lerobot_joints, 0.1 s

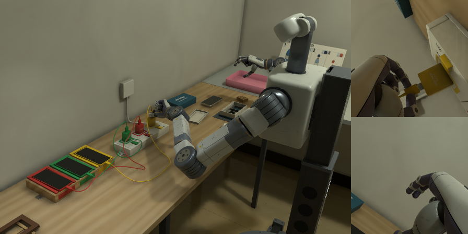R joints -21 42 53 114 90 -48 -32, 458 -521 221, 70 11 -70, 70 10 71, 69, tips 15 5 124, 23 88 126, 6 89 125, -10 40 66, -22 40 59. L joints 42 27 -58 97 -5 -34 -27, 687 48 106, 95 19 -24, -20 98 1, 3, tips 18 -34 106, 19 -59 108, 7 -45 63, -11 -43 56, -22 -42 51. Torso joints 656. Base. Camera -246 1421 894, 45 -78 -44, -85 -52 5
{"right_j1.pos": -21.0, "right_j2.pos": 41.6, "right_j3.pos": 52.6, "right_j4.pos": 113.9, "right_j5.pos": 89.7, "right_j6.pos": -47.8, "right_j7.pos": -31.8, "right_grip.pos": 72, "right_thumb_x.pos": 14.6, "right_thumb_y.pos": 4.8, "right_thumb_z.pos": 124.1, "right_index_x.pos": 23.3, "right_index_y.pos": 88.5, "right_index_z.pos": 125.7, "right_middle_x.pos": 6.2, "right_middle_y.pos": 88.6, "right_middle_z.pos": 125.3, "right_ring_x.pos": -9.8, "right_ring_y.pos": 40.0, "right_ring_z.pos": 65.8, "right_little_x.pos": -21.5, "right_little_y.pos": 39.5, "right_little_z.pos": 59.4, "left_j1.pos": 42.0, "left_j2.pos": 26.7, "left_j3.pos": -57.5, "left_j4.pos": 96.8, "left_j5.pos": -5.5, "left_j6.pos": -34.4, "left_j7.pos": -26.9, "left_grip.pos": 3, "left_thumb_x.pos": 18.1, "left_thumb_y.pos": -33.8, "left_thumb_z.pos": 106.0, "left_index_x.pos": 18.6, "left_index_y.pos": -58.9, "left_index_z.pos": 108.4, "left_middle_x.pos": 6.6, "left_middle_y.pos": -45.1, "left_middle_z.pos": 62.6, "left_ring_x.pos": -10.5, "left_ring_y.pos": -42.6, "left_ring_z.pos": 55.9, "left_little_x.pos": -21.9, "left_little_y.pos": -41.7, "left_little_z.pos": 50.8, "t1.pos": 656.0, "forward.pos": 0.0, "left.pos": 0.0, "turn_left.pos": 0.0}

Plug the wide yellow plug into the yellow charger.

{"right_j1.pos": -21.0, "right_j2.pos": 41.7, "right_j3.pos": 52.4, "right_j4.pos": 113.7, "right_j5.pos": 89.7, "right_j6.pos": -47.7, "right_j7.pos": -31.7, "right_grip.pos": 71, "right_thumb_x.pos": 14.0, "right_thumb_y.pos": 5.4, "right_thumb_z.pos": 123.7, "right_index_x.pos": 23.2, "right_index_y.pos": 88.4, "right_index_z.pos": 125.7, "right_middle_x.pos": 6.2, "right_middle_y.pos": 89.2, "right_middle_z.pos": 125.4, "right_ring_x.pos": -9.8, "right_ring_y.pos": 39.9, "right_ring_z.pos": 65.7, "right_little_x.pos": -21.4, "right_little_y.pos": 39.5, "right_little_z.pos": 59.5, "left_j1.pos": 40.1, "left_j2.pos": 25.8, "left_j3.pos": -56.0, "left_j4.pos": 95.7, "left_j5.pos": -7.4, "left_j6.pos": -32.8, "left_j7.pos": -25.3, "left_grip.pos": 0, "left_thumb_x.pos": 19.1, "left_thumb_y.pos": -42.8, "left_thumb_z.pos": 100.0, "left_index_x.pos": 19.6, "left_index_y.pos": -51.8, "left_index_z.pos": 105.4, "left_middle_x.pos": 6.6, "left_middle_y.pos": -44.3, "left_middle_z.pos": 63.2, "left_ring_x.pos": -10.1, "left_ring_y.pos": -42.2, "left_ring_z.pos": 56.3, "left_little_x.pos": -21.5, "left_little_y.pos": -41.7, "left_little_z.pos": 50.8, "t1.pos": 655.9, "forward.pos": 0.0, "left.pos": 0.0, "turn_left.pos": 0.0}
